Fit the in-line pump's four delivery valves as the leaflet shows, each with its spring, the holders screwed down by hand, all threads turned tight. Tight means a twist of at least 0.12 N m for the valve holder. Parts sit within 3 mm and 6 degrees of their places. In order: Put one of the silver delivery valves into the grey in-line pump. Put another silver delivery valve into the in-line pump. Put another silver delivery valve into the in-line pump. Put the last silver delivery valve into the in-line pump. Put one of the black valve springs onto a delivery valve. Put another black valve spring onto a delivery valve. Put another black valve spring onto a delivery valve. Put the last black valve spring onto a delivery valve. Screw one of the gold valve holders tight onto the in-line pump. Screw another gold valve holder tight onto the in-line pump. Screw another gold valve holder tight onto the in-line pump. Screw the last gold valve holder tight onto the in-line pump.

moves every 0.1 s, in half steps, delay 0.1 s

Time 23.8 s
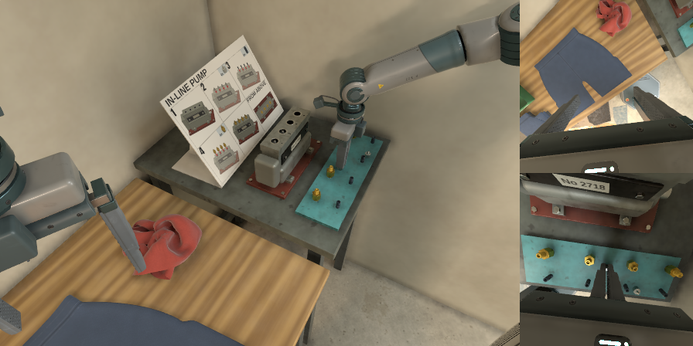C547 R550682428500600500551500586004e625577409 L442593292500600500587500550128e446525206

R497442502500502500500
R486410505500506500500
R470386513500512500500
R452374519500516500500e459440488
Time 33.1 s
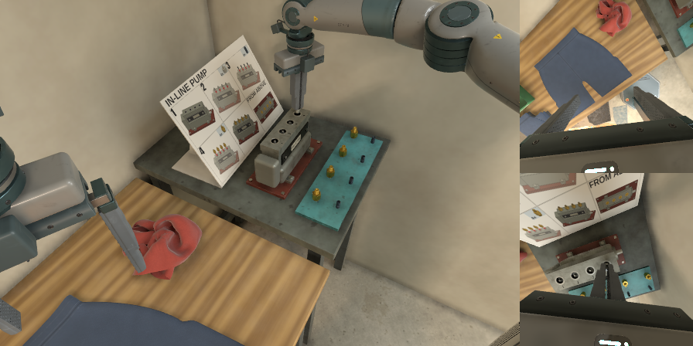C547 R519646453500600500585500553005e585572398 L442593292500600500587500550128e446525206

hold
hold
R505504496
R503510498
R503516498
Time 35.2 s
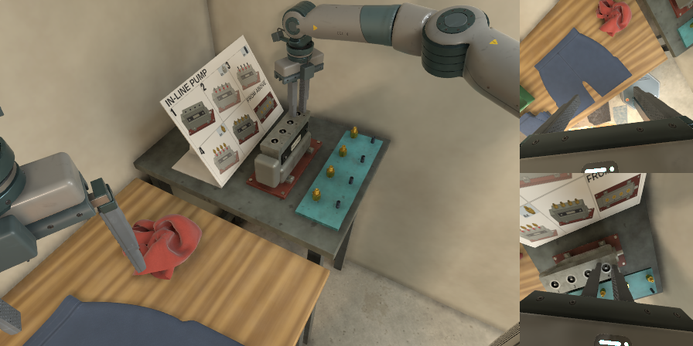C547 R519651453500600500585500553024e585574399 L442593292500600500587500550128e446525206

R525466446500484500500e562446519
R537476420500482500500
R545488396500480500500
R551502379498478501500
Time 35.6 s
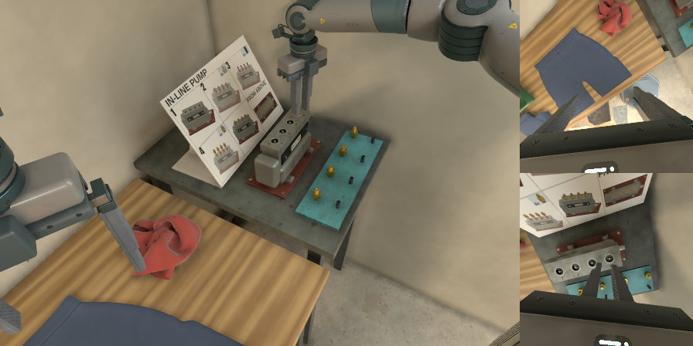C547 R522646445500600501579499561024e598564402 L442593292500600500587500550128e446525206

R556514368498476501500
R558526361498476501500e580470513
R559536358497476500500
R557546360497476500500
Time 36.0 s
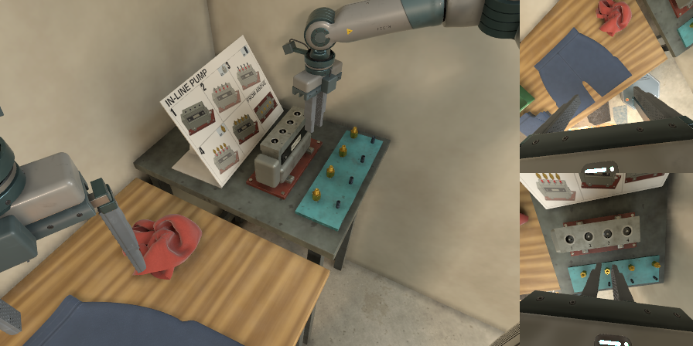C547 R530648425500600501571499571024e612558405 L442593292500600500587500550128e446525206

R556558365497476500500
R554572372497476500500e526514508
R549586383497476500500e512526509
R541600399497476500500e497540510
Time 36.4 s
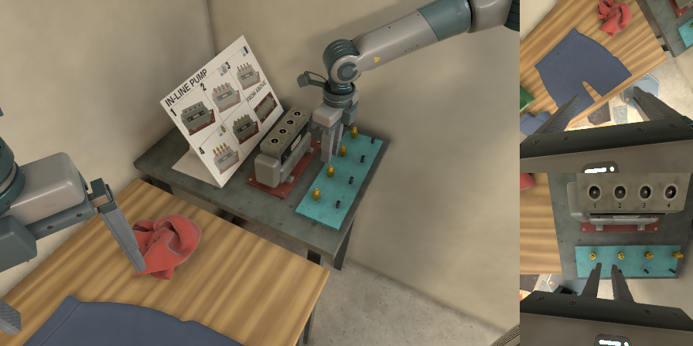C547 R538658404500600501561499579024e617558406 L442593292500600500587500550128e446525206

R532608423497480500500e487554510
R522606449497484500500
R514588472
R508566487
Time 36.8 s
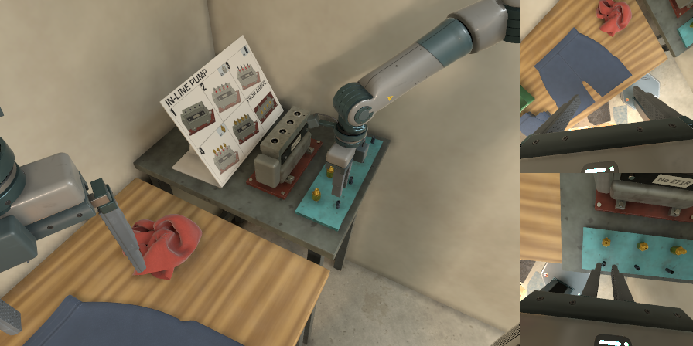C547 R543675392500600500552500586024e615567407 L442593292500600500587500550128e446525206

R505542494
R503526498
hold
R503508500
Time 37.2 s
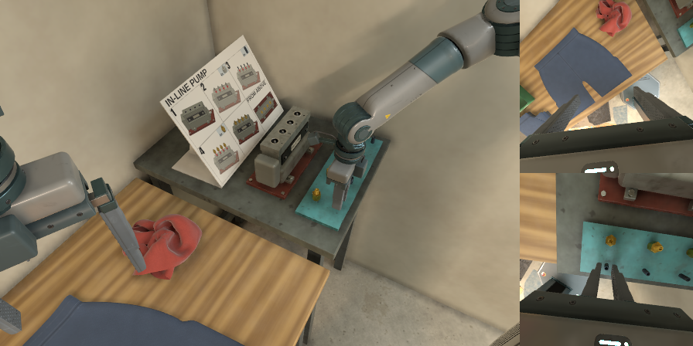C547 R543682391500600500551500586024e614571408 L442593292500600500587500550128e446525206

hold
hold
hold
R502498499
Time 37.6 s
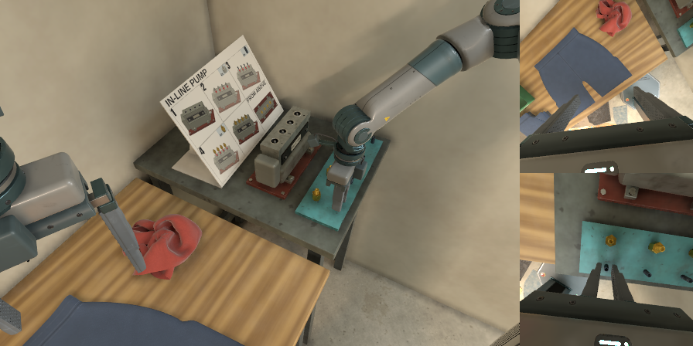C547 R543683391500600500551500586024e614571408 L442593292500600500587500550128e446525206

hold
hold
R500498500
hold
hold
R502498499
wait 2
R502498499501500502476
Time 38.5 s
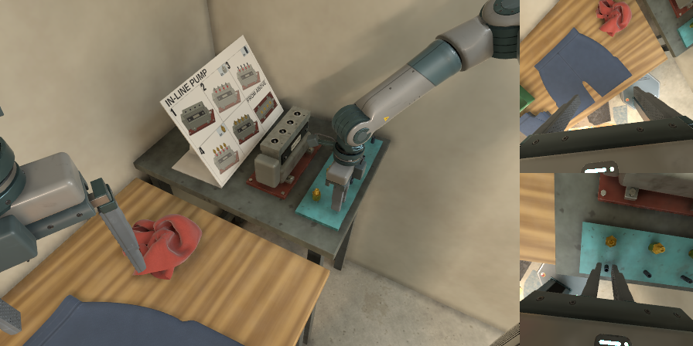C547 R543683391500600500551500586024e614571408 L442593292500600500587500550128e446525206

hold
hold
R503498500500500500500
R503492500
R503476500
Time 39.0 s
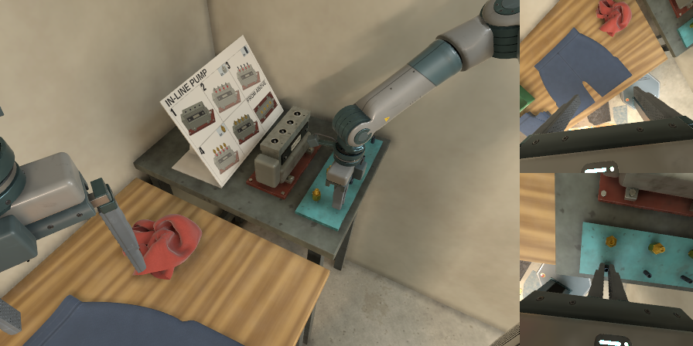C547 R543683391500600500551500586010e614571408 L442593292500600500587500550128e446525206

R495452504
R484422512
R468402524e492444489
R450392540500502500500
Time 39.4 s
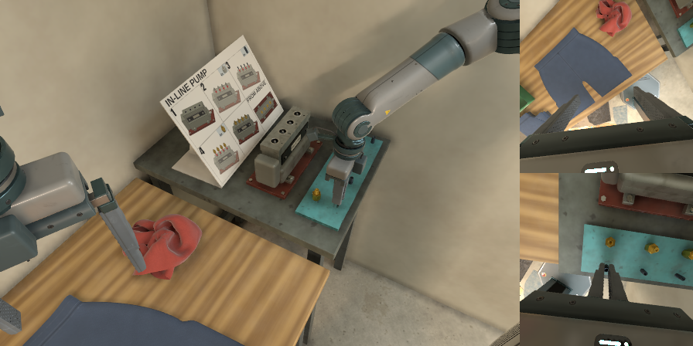C547 R541675392500600500551500586010e615565407 L442593292500600500587500550128e446525206

R433394550
R422402559500506500500
R414410565500506500500
R408420571500508500500
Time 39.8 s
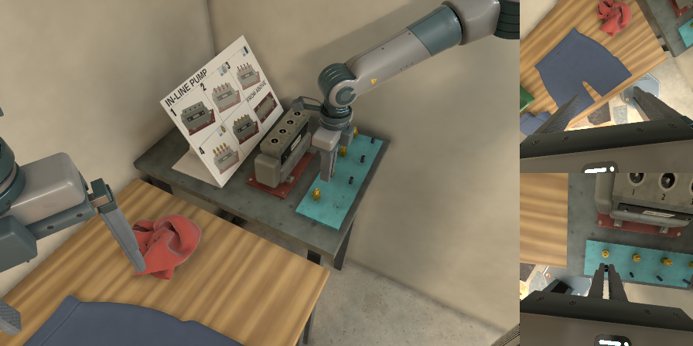C547 R530659401500600500552500585010e608559404 L442593292500600500587500550128e446525206

R405428574501508502500
R401438575501508502500e406506471
R402450573501508502500e396512465
R409464569501508502500
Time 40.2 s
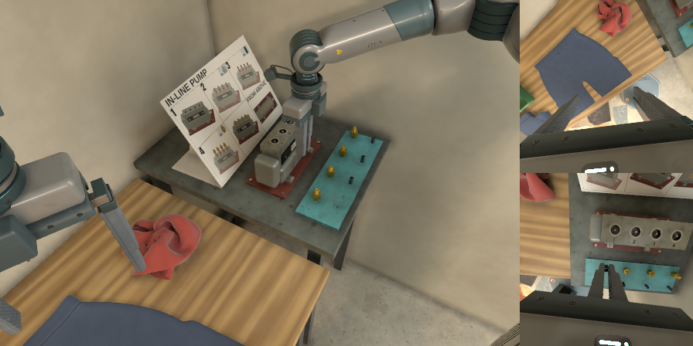C547 R515648413501600499556500583010e595559400 L442593292500600500587500550128e446525206

R423480558
R447496542503506500500
R466506528
R485510516503504500500
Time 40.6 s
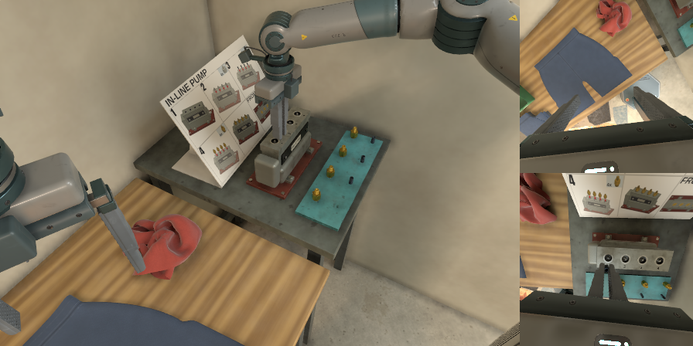C547 R503645422500600499559500581010e582563396 L442593292500600500587500550128e446525206

R495510506
R501508502
hold
hold
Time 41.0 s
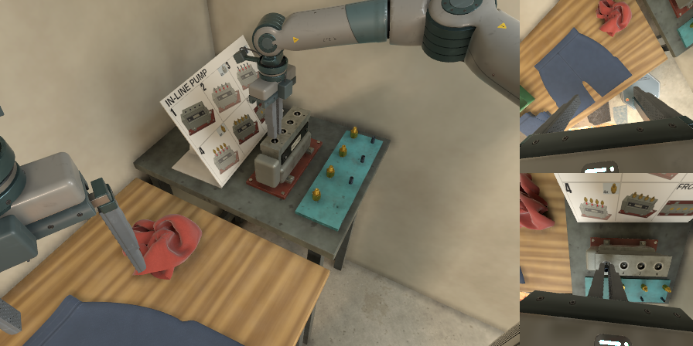C547 R501646423500600500560500580010e581565395 L442593292500600500587500550128e446525206

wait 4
R504498499
hold
R504498499
R504498499
hold
hold
R504504499
R504510499
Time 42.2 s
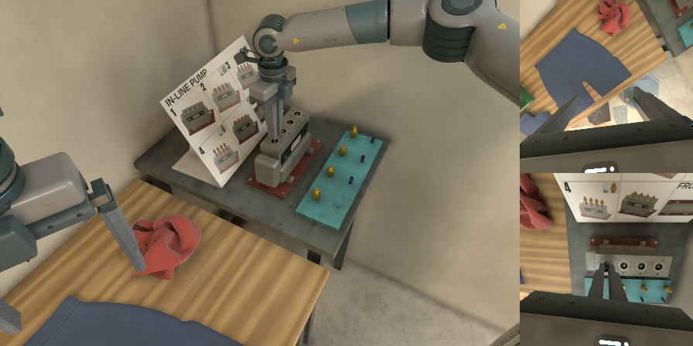C547 R501647423500600500560500580010e581565395 L442593292500600500587500550128e446525206

R504516499
R503518500
R502516499
R503512498501500502514
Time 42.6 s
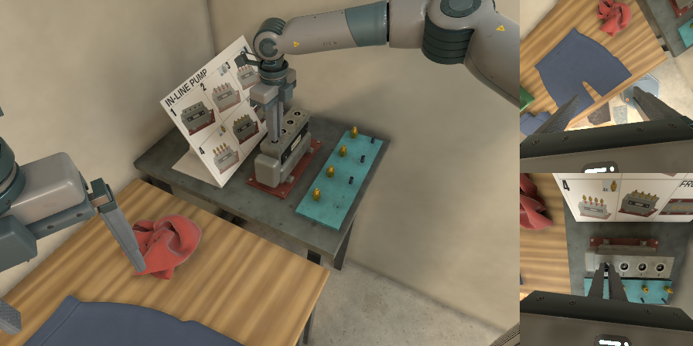C547 R501649423500600500560500580010e581567396 L442593292500600500587500550128e446525206

R503508498
hold
hold
hold
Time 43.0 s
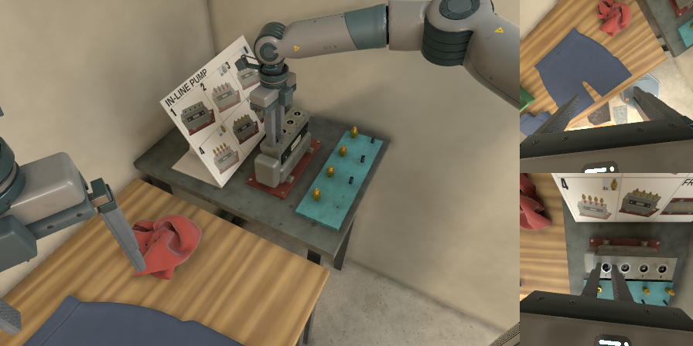C547 R501651423500600501560500580024e581567396 L442593292500600500587500550128e446525206

hold
R504478499
R504456499500498500500
R510432497500496500500
R524426495498494501500
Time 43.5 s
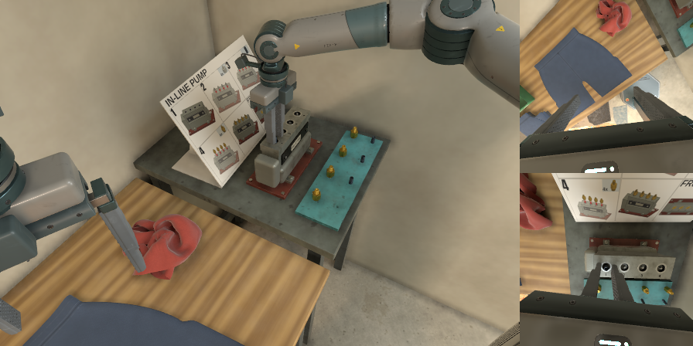C547 R502647423500600501560500580024e582564396 L442593292500600500587500550128e446525206

R556444488498494501500
R592474483500494500500
R620510477500494500500e614470539
R635536476
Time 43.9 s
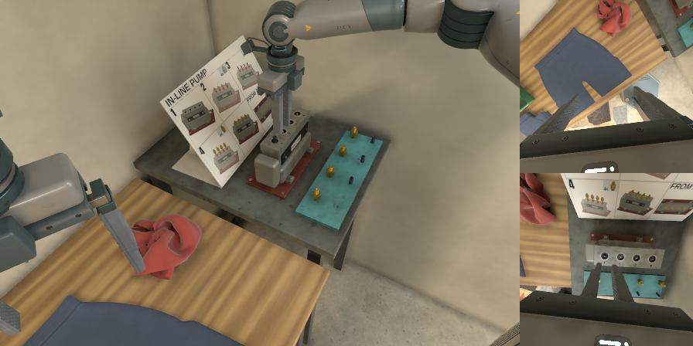C547 R508640422500600501557500582024e590559398 L442593292500600500587500550128e446525206

R638556474497494500500
R635568473
R630578473497494500500
R625586473499494498500
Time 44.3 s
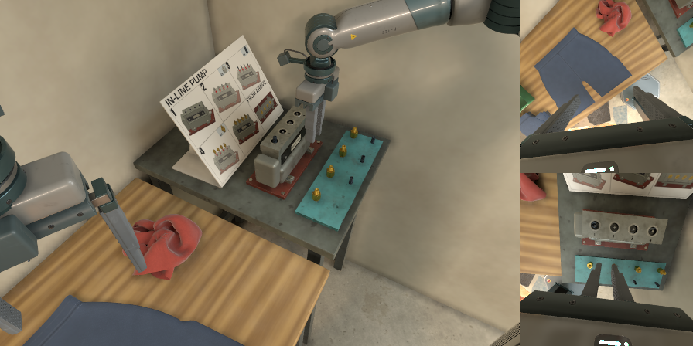C547 R531648418500600500555500584024e615558405 L442593292500600500587500550128e446525206

R621596474500494500500e593534517
R610602477500494500500
R588608481
R562610486499496498500
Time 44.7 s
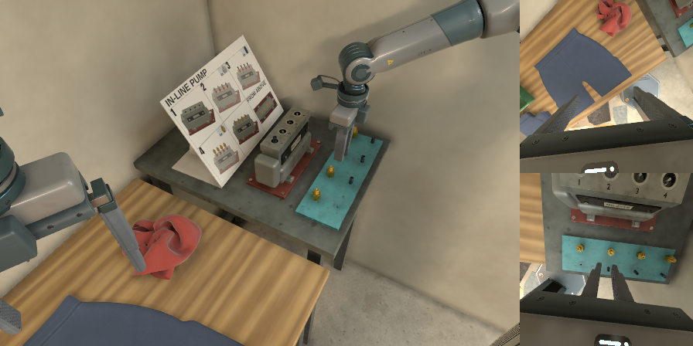C547 R548662415500600501552500585024e627562407 L442593292500600500587500550128e446525206

R538598491
R519578496
R509552498
R504532499
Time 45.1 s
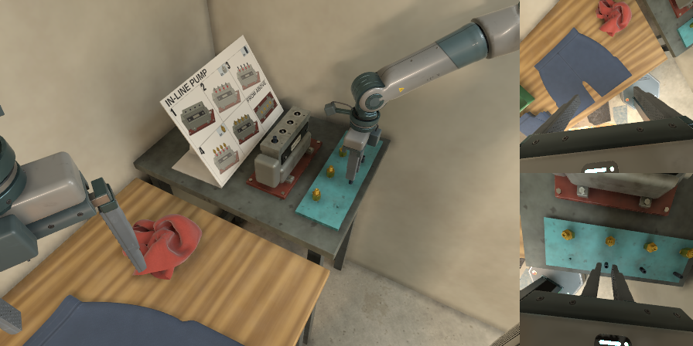C547 R556679413500600500551500586024e631572409 L442593292500600500587500550128e446525206

R502516499
R502510499
hold
hold
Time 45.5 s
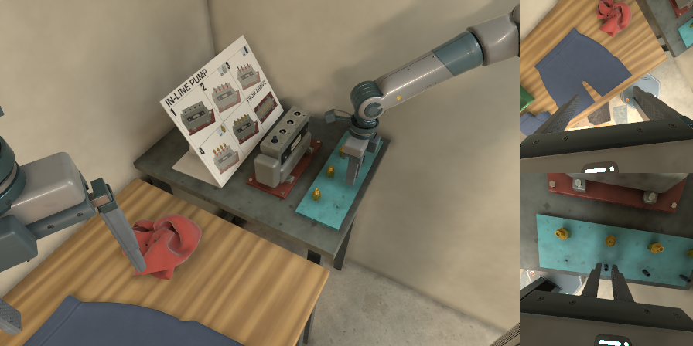C547 R556682413500600500551500586024e630574409 L442593292500600500587500550128e446525206

hold
hold
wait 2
R503498498500500500476
hold
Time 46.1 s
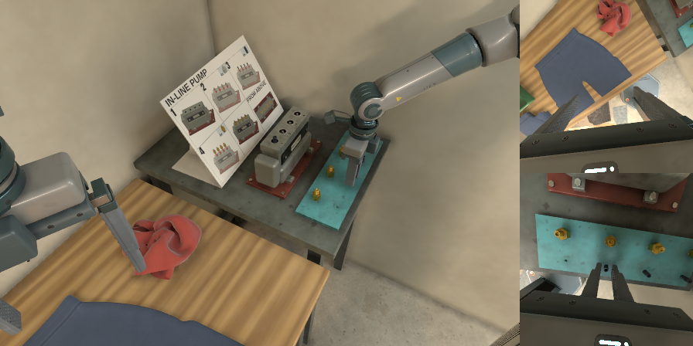C547 R556683413500600500551500586023e630574409 L442593292500600500587500550128e446525206

hold
hold
R503488500e497492500
R503472500e502484499
R494446502e505468496
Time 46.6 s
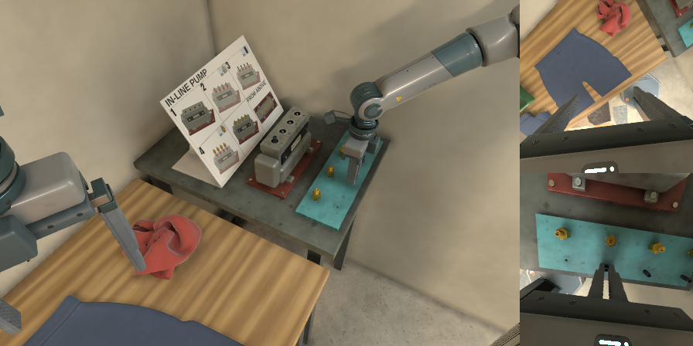C547 R556682413501600500551500586010e630573409 L442593292500600500587500550128e446525206

R480420507e494460495
R459402516500502503500e477452492
R435396526500504500500
R415402534500508500500
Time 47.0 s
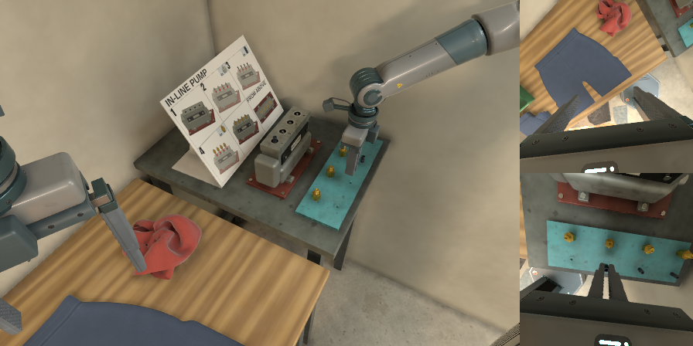C547 R552670415500600500551500586010e628566408 L442593292500600500587500550128e446525206

R402410539500510500500
R394416542500512500500
R390424543501514502500
R386430545501516502500
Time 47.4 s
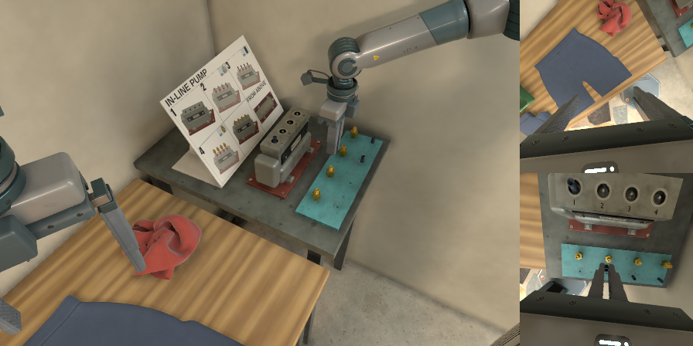C547 R536656421501600500556500583010e614562406 L442593292500600500587500550128e446525206

R385438547501516502500e373500468
R388448544501516502500
R397460540501514502500
R417474533501514502500
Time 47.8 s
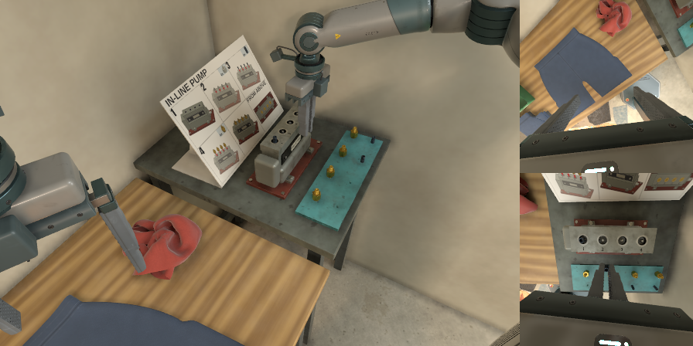C547 R518647429500600499563500578010e595562401 L442593292500600500587500550128e446525206

R442490523501512502500
R466504515
R486510508501506502500
R495508504
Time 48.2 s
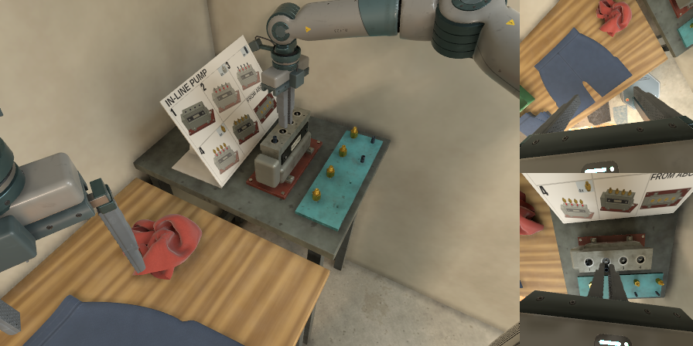C547 R508645433500600499567500574010e585566397 L442593292500600500587500550128e446525206

R501506502
R502504499
hold
hold
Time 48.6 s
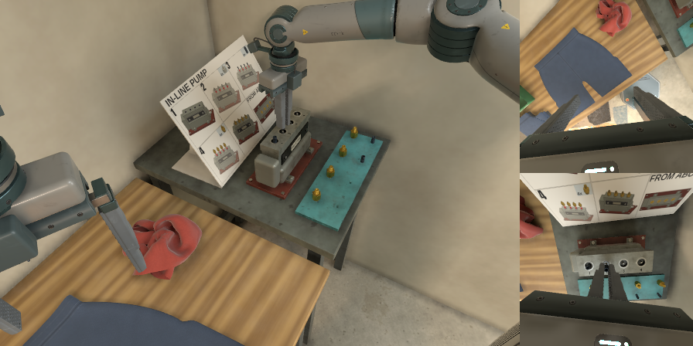C547 R507646433500600500568500573010e585566397 L442593292500600500587500550128e446525206

hold
R504502499
R503508498
R503514498
R503516498
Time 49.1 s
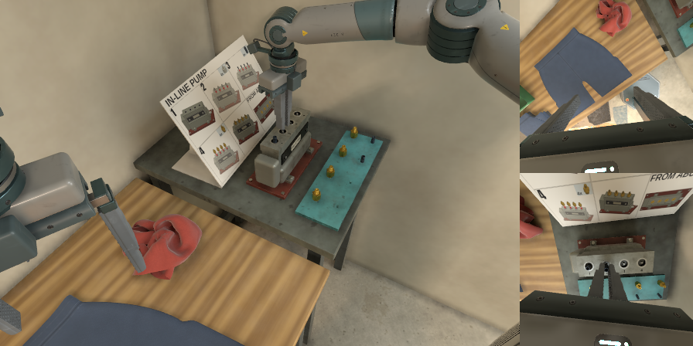C547 R507647433500600500568500573010e584567397 L442593292500600500587500550128e446525206

R504516499
R504512499
R504508499
R503504498500500500514
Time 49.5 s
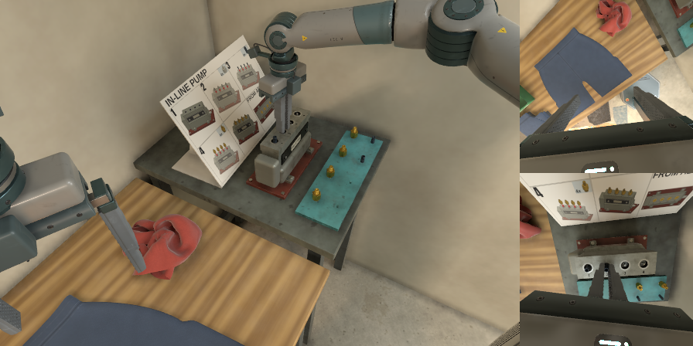C547 R507650433500600500568500573010e584569398 L442593292500600500587500550128e446525206

R503502498
hold
hold
hold
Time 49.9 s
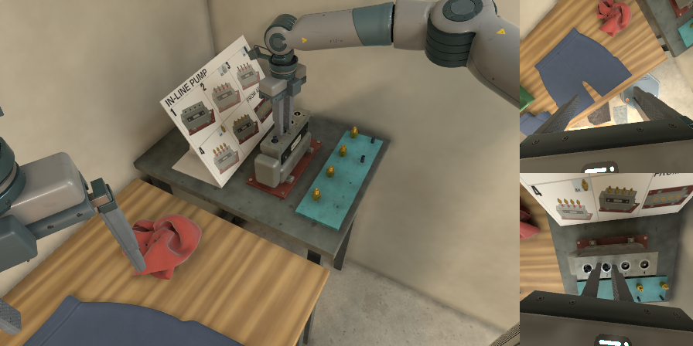C547 R507651433500600500568500573024e584569398 L442593292500600500587500550128e446525206

hold
R503480500
R504460499
R509434498
R522424499500502500500
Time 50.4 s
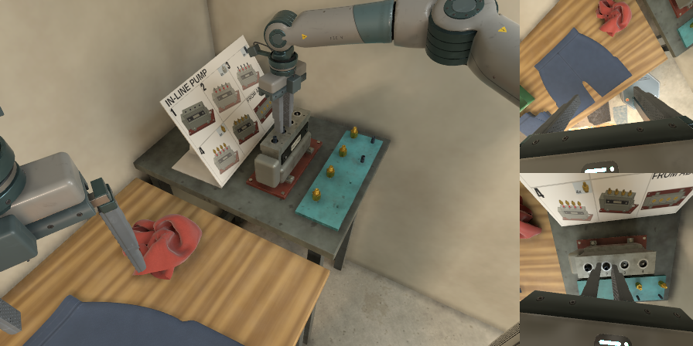C547 R508646433500600500568500573024e585566397 L442593292500600500587500550128e446525206

R553438500
R588462501e588458527
R620496503500502500500e615468536
R635520503
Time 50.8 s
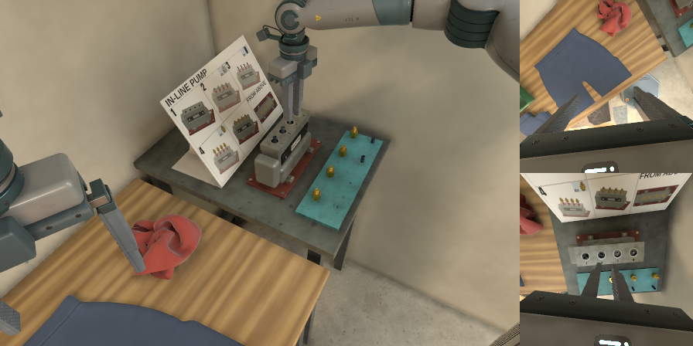C547 R516639433500600500569500573024e592561399 L442593292500600500587500550128e446525206

R640542503500502500500
R636554501
R633566500
R630572500497502500500e612524519
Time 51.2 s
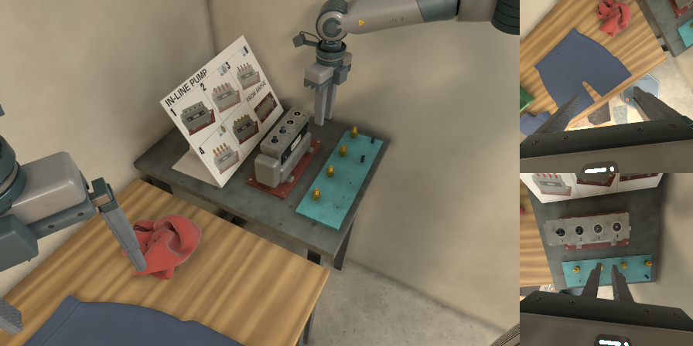C547 R540647434500600501569500572024e618559406 L442593292500600500587500550128e446525206

R626580501
R623586500500504500500
R613596500
R601602501500502500500
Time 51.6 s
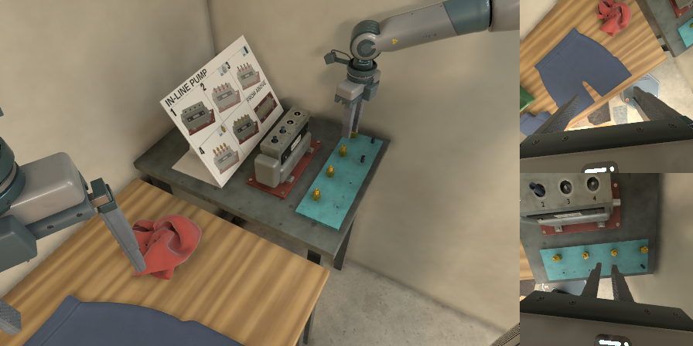C547 R559660434500600500571500571024e635564408 L442593292500600500587500550128e446525206

R573604500
R547602500e516550505
R523584498e496542505
R510562500
